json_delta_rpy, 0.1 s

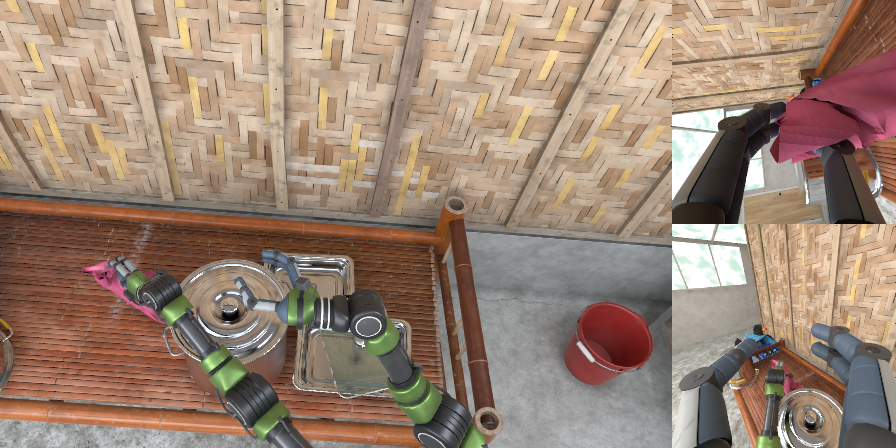R 448 495 774, 59 81 4, 81 -59 0, 60, tips 0 -39 145, 12 38 147, -12 38 146. L 682 921 367, 64 76 -13, -22 2 -98, 0, tips 0 7 145, 12 -5 147, -12 -4 147. Camera -176 384 1783, 60 -3 -80, 4 -100 7

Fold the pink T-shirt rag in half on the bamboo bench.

{"right": {"grip": 0.48}, "left": {"position": {"x": 10.7, "y": -11.0, "z": 9.2}, "rotation": {"roll": 0.8, "pitch": -0.6, "yaw": -0.7}}}
